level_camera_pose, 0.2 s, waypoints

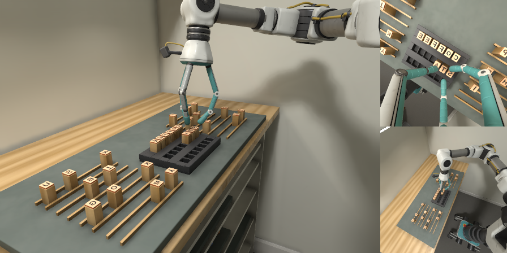R 2 244 679, -9 98 -16, 45 18 87, 32, tips 0 -22 200, 20 11 199, -19 11 200. Base. Camera 339, 0 36 93, 100 1 0
R500561420491598484545518587032t500500500i500500500m500500500 B500500500

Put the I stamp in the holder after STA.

R508561433492599485546517587033t500501500i500499501
